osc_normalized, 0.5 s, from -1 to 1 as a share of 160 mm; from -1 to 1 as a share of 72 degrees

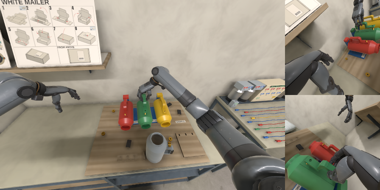R 634 -64 244, 0 2 -100, 1 100 2, 17, tips 17 30 123, 25 63 125, 6 63 124, -14 42 57. L 539 364 337, 0 1 -100, -91 42 0, 87, tips 17 5 123, 28 -98 125, 6 -99 125, -17 -99 121. Base. Head -5 41. Camera 134 -7 723, 75 -6 -66, -9 -100 0

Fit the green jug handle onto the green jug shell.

[-0.008, 0.013, -0.033, 0.000, 0.007, 0.022, 0.96, 0.000, 0.000, 0.000, 0.000, 0.000, 0.000, 0.000, 0.000, 0.000, 0.000, 0.000, 0.000, 0.000, 0.000, 0.000, 0.000, 0.000, 0.000, -0.82, 0.000, 0.000, 0.000, 0.000, 0.000, 0.000, 0.000, 0.000, 0.000, 0.000, 0.000, 0.000, 0.000, 0.000, 0.000, 0.000, 0.000]
